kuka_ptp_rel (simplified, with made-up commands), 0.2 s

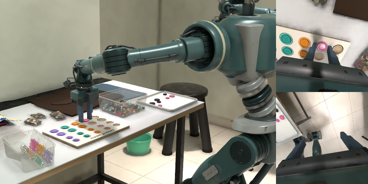R joints 108 73 -92 124 -77 100 -125, 352 -298 221, 0 0 -100, -5 -100 0, 110. L joints 76 73 -92 89 86 -74 24, 439 458 24, 0 0 -100, 14 -99 0, 35. Torso joints 307. Base. Camera -876 1333 602, 72 -63 -29, -66 -75 1

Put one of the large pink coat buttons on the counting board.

L: PTP_REL {A1 0.39, A2 0.34, A3 0.21, A4 0.51, A5 0.04, A6 -0.59, A7 0.13}
L: GRIP(41.5)
